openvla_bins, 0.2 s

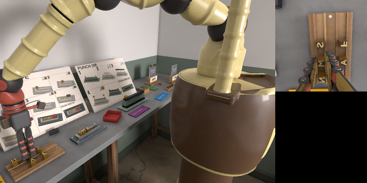R -420 227 615, -2 93 36, 79 23 -56, 17. Base. Camera 1332, 2 -93 -36

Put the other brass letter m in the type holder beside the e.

128 128 128 128 128 128 20 128 128 128
